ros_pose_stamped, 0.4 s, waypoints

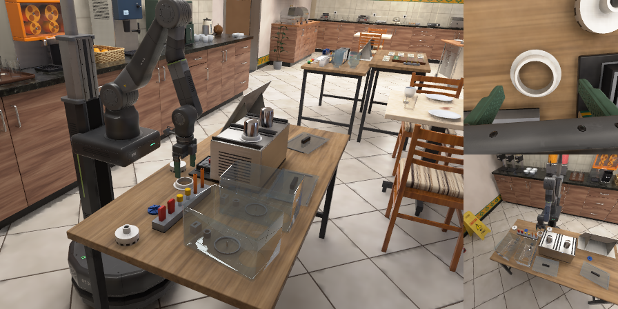R 411 -46 69, 0 1 -100, -1 100 1, 102. Base. Camera 1094 -1104 714, -38 83 -42, 90 43 4
pose: {position: {x: 0.4113, y: -0.0458, z: 0.0686}, orientation: {x: 0.005, y: -1.000, z: -0.003, w: 0.001}}
gripper: {position: 0.1017}
base: {forward: 0.0000, left: 0.0000, turn_left: 0.000}

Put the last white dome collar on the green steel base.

pose: {position: {x: 0.4115, y: -0.0547, z: 0.0158}, orientation: {x: 0.005, y: -1.000, z: -0.001, w: -0.001}}
base: {forward: 0.0000, left: 0.0001, turn_left: 0.000}
